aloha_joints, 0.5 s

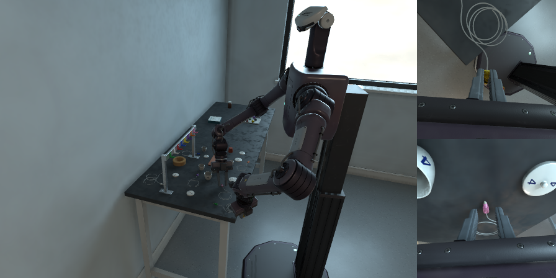R joints 36 29 -65 74 -63 -15 2, 404 -56 20, -14 42 -90, -93 -36 -3, 28. L joints 30 64 -83 108 -36 -16 -120, 283 179 28, 1 -37 -93, -80 -56 22, 8. Torso joints 880. Base. Camera 291 1145 885, 14 -88 -44, -99 -16 1
[0.529, 1.112, -1.452, 1.889, -0.624, -0.286, -2.087, 0.08, 0.620, 0.508, -1.133, 1.293, -1.099, -0.261, 0.039, 0.26, 0.880, 0.000, 0.000, 0.000]

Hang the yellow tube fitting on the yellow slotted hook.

[0.529, 1.112, -1.451, 1.888, -0.624, -0.284, -2.087, 0.00, 0.704, 0.538, -1.153, 1.448, -1.196, -0.335, 0.008, 0.26, 0.880, 0.000, 0.000, 0.000]
